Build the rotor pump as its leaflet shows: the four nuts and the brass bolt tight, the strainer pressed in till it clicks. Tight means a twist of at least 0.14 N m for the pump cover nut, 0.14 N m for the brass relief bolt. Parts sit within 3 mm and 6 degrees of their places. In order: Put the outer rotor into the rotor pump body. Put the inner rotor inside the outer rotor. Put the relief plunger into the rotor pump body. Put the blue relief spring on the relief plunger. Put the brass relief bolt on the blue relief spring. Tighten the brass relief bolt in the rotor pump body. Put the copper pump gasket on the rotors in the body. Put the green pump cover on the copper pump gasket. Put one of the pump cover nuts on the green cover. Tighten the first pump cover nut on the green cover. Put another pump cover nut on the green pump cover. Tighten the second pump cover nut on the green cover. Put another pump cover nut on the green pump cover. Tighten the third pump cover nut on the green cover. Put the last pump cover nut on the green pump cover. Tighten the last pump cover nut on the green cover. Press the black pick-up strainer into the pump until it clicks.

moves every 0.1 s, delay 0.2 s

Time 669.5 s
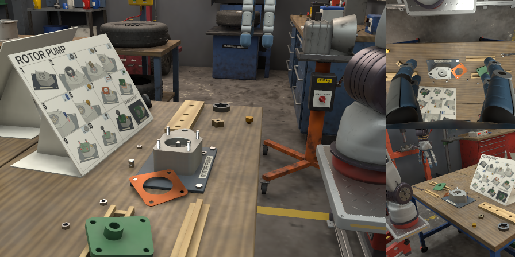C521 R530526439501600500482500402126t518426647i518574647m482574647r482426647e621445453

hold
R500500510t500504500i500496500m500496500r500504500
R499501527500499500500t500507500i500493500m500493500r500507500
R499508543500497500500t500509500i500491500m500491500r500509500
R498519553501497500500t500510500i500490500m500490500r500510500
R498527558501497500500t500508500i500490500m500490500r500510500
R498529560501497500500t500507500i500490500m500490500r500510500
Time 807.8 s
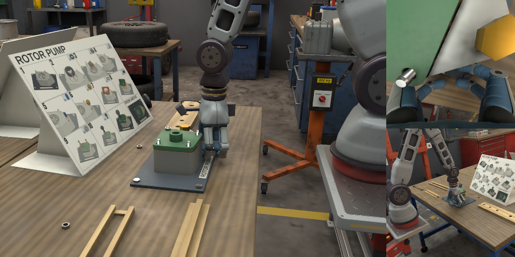C521 R512604475500600500485500599015t519484630i518516630m482515630r482485630e550455464

R499502500500500500500t500500501i500500501m500496500r500505500
Rt500498500i500501500m500496500r500505500
R500502500500500500500m500496500r500505500
Rm500496501r500505500
Rm500496501
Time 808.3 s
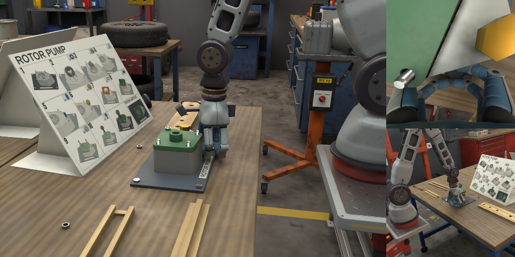C521 R512604475500600500485500599012t519486630i518514630m482509630r482493631e550455464

Rt500501500m500500501r500501499
Rt500506498i500492496m500493495r500508495
Rt500511495i500485492m500486490r500515490
Rt500513492i500481488m500481486r500519486
Ri500482489m500481488
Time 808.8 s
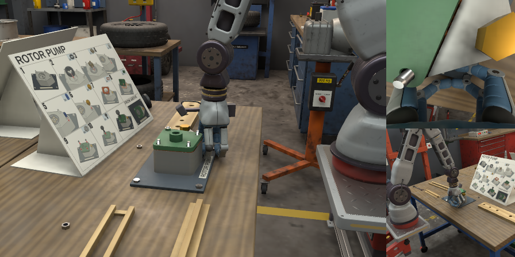C521 R512604475500600500485500599008t519488630i518512629m482507630r482496630e550455464

R500498499t500513493i500481489
R500493499m500481488
R500487500t499511494i500483490m500483490r500516490
R500481500t499507495i500488493m500489494r500510494
R500478500t500505497i500491495m500491496r500508496
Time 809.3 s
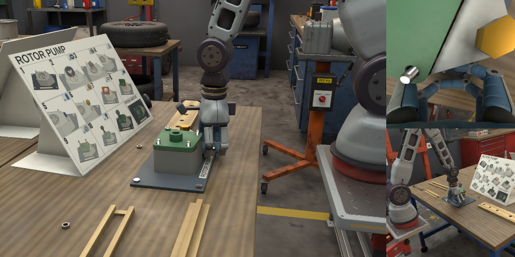C521 R512602475500600500485500599007t519489630i518512630m482506629r482496629e552454463

R500478500
R500479500m500491495
R500478500t500505496
R499472498
R499467494500502500500
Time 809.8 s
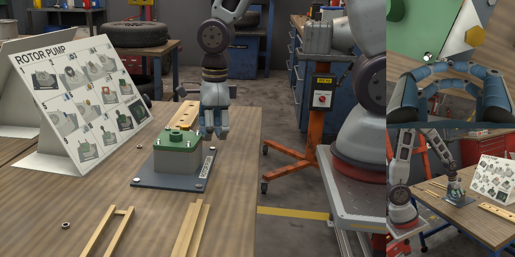C521 R512589475500600500485500599007t519489630i518512630m482507630r482496630e563449460

R495473479500505500500
R491485463500509500500
R489495453500511500500
R490499452499511500500t500507496i500489494m500489493r500510493
R490505457499510500500t500508495i500487493m500487492r500512492
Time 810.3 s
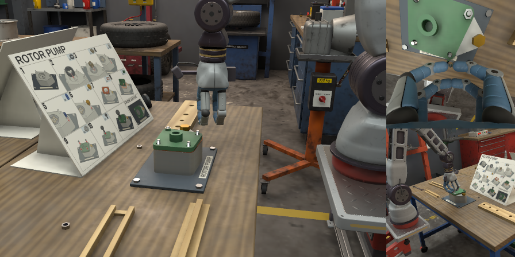C521 R509580462500600501496499600007t519489630i518512630m482507630r482496630e572446453

R492509464499509500500t500509494i500485491m500485490r500514490
R495508479t500511493i500483490m500484489r500516489
R498503492499502500500t500510494i500485491m500485490r500514490
Rt500506497i500490495m500491495r500509495
Ri500491495r500508495
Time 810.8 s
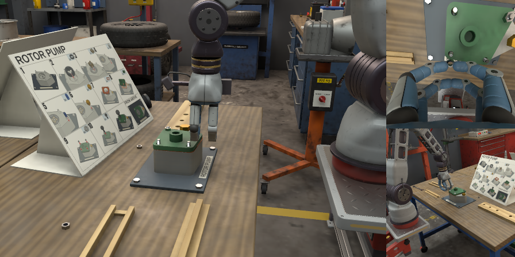C521 R506583447500600500508500600007t519489630i518512630m482507630r482496630e567447448

hold
R498501501
R495502501
R493502501
R494502501
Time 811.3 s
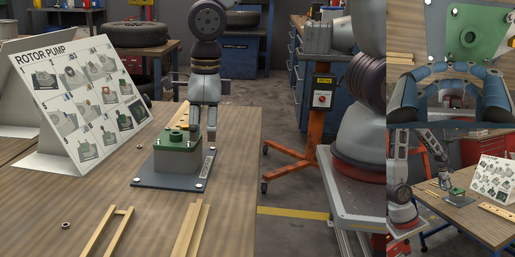C521 R505583447500600500508500600007t519489631i518512630m482507630r482496630e566447449

R496504501
R498506501
R500508500
R500507500500502500500
R500505498500509500500
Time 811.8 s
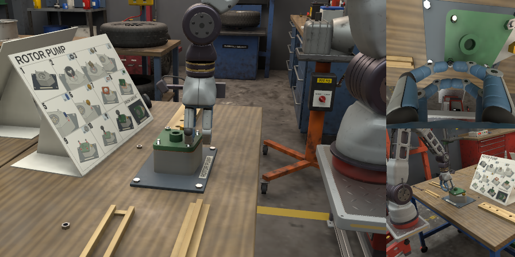C521 R503585448500600500508500600007t519489631i518512630m482507630r482496630e563449449

R500504496500519500500t500507495i500489494m500489493r500510493
R498503493500537500500t500508495i500487494m500487492r500512492
R496503490499553500500t500509494i500485492m500486490r500514490
R493503490499562499500t500510494i500483491m500484489r500516489
R492502491499560499500t500511492i500481489m500482487r500517487
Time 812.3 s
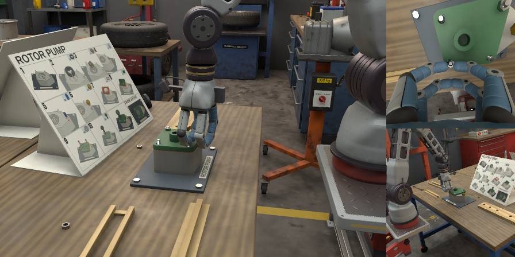C521 R502586445499600500553500585008t519489630i518513629m482506630r482496630e562449448

R495501494499539500500t500512492m500481487r500518487
R498499497499516500500i500480489
hold
R500499499
hold
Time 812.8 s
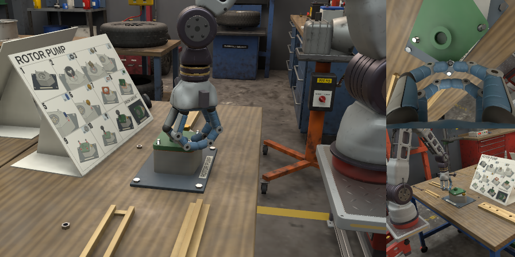C521 R500586443500600500590500543007t519489630i518512630m482506630r482496630e561449447

hold
R499501500t500507496i500490495m500490494r500510494
R498502502500498500500t500500499i500499500m500499500r500501500
R499502502500491500500t500499500i500501500m500501500r500499500
R500502503500481500500
R503501504500463500500t500498501i500501500m500500499r500500499
R505501506501447500500t500498500m500500499r500499499
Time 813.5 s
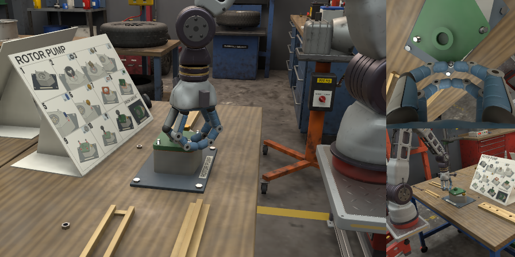C521 R500586444500600500584500554010t519488630i518514630m482508631r482494630e560450447

R505501508501439500500t500495500i500504500m500504500r500496500
R504502508501441500500t500503500i500501500m500502500
R502502505500461500500t500504499i500497499m500497499r500502499
Rt500507498i500492497m500493497r500505497
R499500499500505500500t500501500i500500501m500500501r500499500
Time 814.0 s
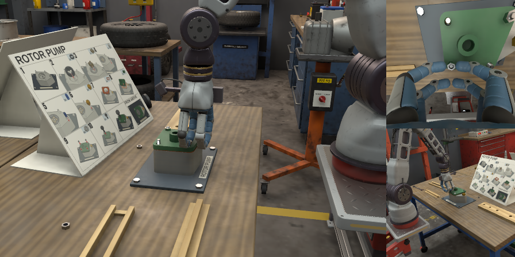C521 R502586447500600500511500599012t519488630i518516630m482510630r482491630e561449448

R499500497500519500500t500502499i500496498m500497499r500503499
R498500495499538500500t500506497i500490495m500493496r500508496
R496500493499554500500t500508496i500487493m500490493r500511494
R494500492499562500500t500506497i500490495m500492495r500508496
R494500493500559500500t500505498i500492497m500494497r500506497
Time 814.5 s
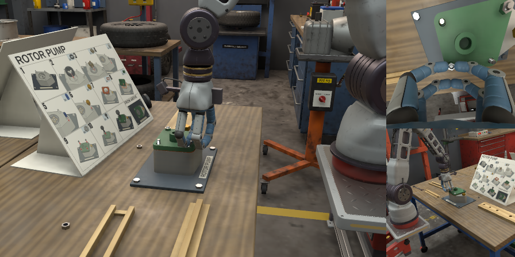C521 R501586446500600500553500585008t519490630i518514630m482506629r482495628e561449448

R496500496500538500500t500501499i500497499m500498499r500502499
R499500498500514500500t500499500i500500499m500501500r500499500
R501500500500494500500i500501500
R503500501500481500500t500499500m500501500r500499500
R505500504500463500500t500499500i500501500r500499500
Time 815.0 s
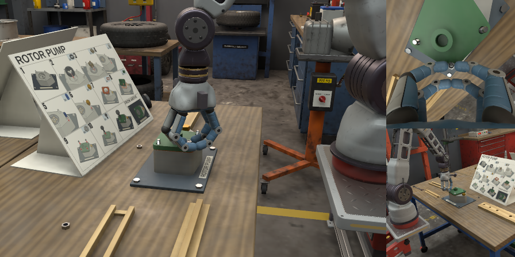C521 R500586444500600500588500547010t519489630i518515630m482508629r482494629e560450447

R506500506500447500500t500497500i500503500m500503500r500497500
R505500508501439500500
R504500508501441500500t499502500i500501500m500501501r500498501
R502500506501461500500t499504499i500496498m500496499r500503500
R500501503500485500500t500509496i500487494m500488494r500511495
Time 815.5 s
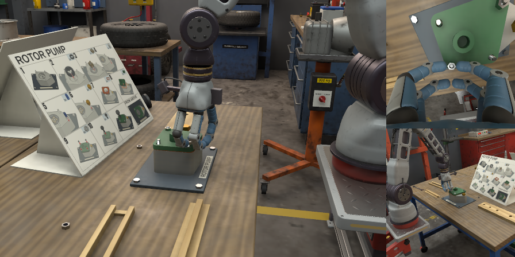C521 R502586447500600500522500598015t519487630i518518630m482510630r482491629e561449448

R500501499500505500500t500500501i500498501m500501501r500499501
R499501497500519500500t500501500i500499501m500500501r500500501
R498500494500538500500t500506497i500492497m500492496r500508496
R496501493499554500500t500510493i500485491m500485490r500515490
R494501493499562500500t500508495i500488493m500489493r500511493
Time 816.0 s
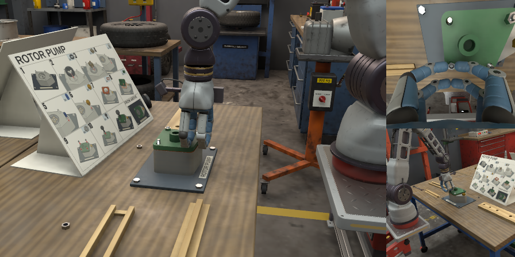C521 R502586446499600500544500590008t518490630i518514630m482506629r482494629e561449448

R494501494499559500500t500505497i500492496m500493496r500507496
R496500496499538500500t500502499i500497499m500497499r500503499
Rt500499500i500500501m500501500r500499500
R502500500500494499500i500501500
R503501501500481500500t500499500i500502500m500501500r500499500
